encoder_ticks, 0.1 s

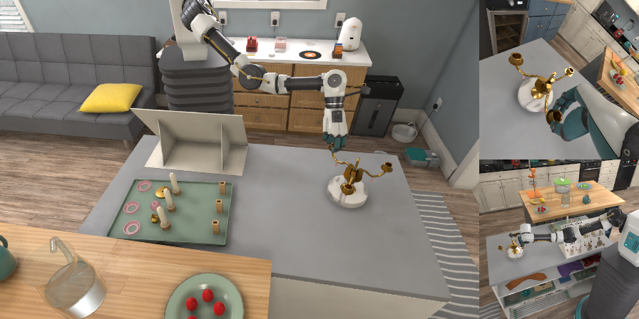R joints 44 35 51 -5 -88 72, 489 -631 164, 4 9 -99, -8 -99 -10, 19, tips 15 29 124, 24 63 126, 6 63 125, -10 43 56, -22 42 51. Torso joints 462. Base. Camera 121 -1366 798, 3 74 -68, 100 -6 -3
2543,2444,2631,1992,1046,2870,19,15,29,124,24,63,126,6,63,125,-10,43,56,-22,42,51,462,0,0,2048

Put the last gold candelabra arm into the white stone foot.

2532,2435,2633,1973,1057,2881,4,18,47,119,22,50,121,6,59,123,-10,43,56,-22,41,52,462,0,0,2048
